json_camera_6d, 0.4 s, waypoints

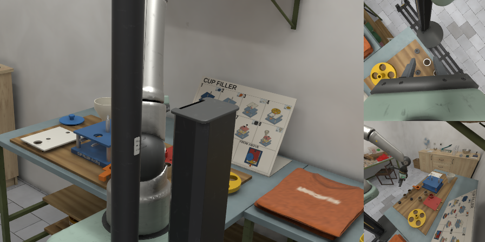R -89 47 1446, 7 99 -10, -95 4 -31, 46. Base. Camera 1590, 5 -93 -35
{"arm": {"position": [-0.089, 0.047, 1.446], "rotation": [0.303, -0.116, -0.946, -0.950, 0.040, -0.309], "gripper": 0.046}, "base": [0.000, 0.000, 0.000]}

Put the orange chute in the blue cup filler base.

{"arm": {"position": [-0.128, 0.067, 1.463], "rotation": [0.653, -0.244, -0.717, -0.685, 0.212, -0.697], "gripper": 0.046}, "base": [0.000, 0.000, 0.000]}
